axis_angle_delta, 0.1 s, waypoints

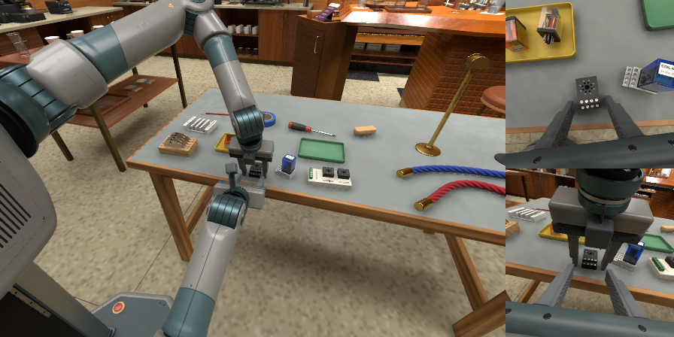R 469 407 51, 11 90 -42, 99 -12 0, 62. L 477 477 18, 4 33 -94, 99 -12 0, 62. Camera 526 -152 563, -7 77 -64, 100 8 -1

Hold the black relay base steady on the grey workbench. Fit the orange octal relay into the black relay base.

right position: 0.1 0.0 0.0
left position: -0.9 1.1 4.5; rotation: 0.13 -0.16 -0.98 0.5
